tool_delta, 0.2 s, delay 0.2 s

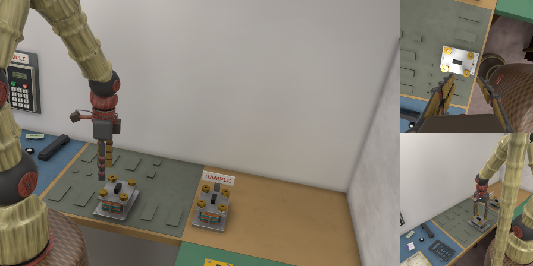R -206 723 1084, 0 100 0, 9 0 -100, 61. Base. Camera 883, 6 47 88, 99 -12 0

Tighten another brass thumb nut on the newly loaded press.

R500499468499499500539 B500500500
